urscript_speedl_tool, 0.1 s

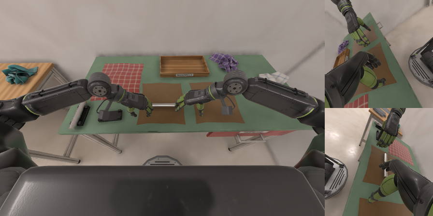R 127 449 259, -2 100 -5, -97 0 26, 96, tips 15 -12 123, 21 106 124, 4 106 125, -13 107 122, -28 104 102. L -100 458 247, 0 100 -1, -100 0 -10, 45, tips 15 -17 124, 21 -77 125, 4 -77 125, -13 -77 121, -27 -79 109. Base. Head 0 58. Camera 1389, 0 85 53, 100 0 0

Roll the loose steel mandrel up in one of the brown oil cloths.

speedl(in_tool([0.037, 0.091, 0.020, 0.05, -0.09, -0.42]), a=5) # right
rq_move(0) # right
set_thumb([0.000, 0.000, 0.000]) # right
set_index([0.000, 0.000, 0.000]) # right
set_middle([0.000, 0.000, 0.000]) # right
set_ring([0.000, 0.000, 0.000]) # right
set_little([0.000, 0.000, 0.000]) # right
speedl(in_tool([0.000, 0.000, 0.000, 0.00, 0.00, 0.00]), a=5) # left
rq_move(136) # left
set_thumb([0.000, 0.000, 0.000]) # left
set_index([0.000, 0.000, 0.000]) # left
set_middle([0.000, 0.000, 0.000]) # left
set_ring([0.000, 0.000, 0.000]) # left
set_little([0.000, 0.000, 0.000]) # left
set_base([0.000, 0.000, 0.00])
set_head([0.00, 0.00])
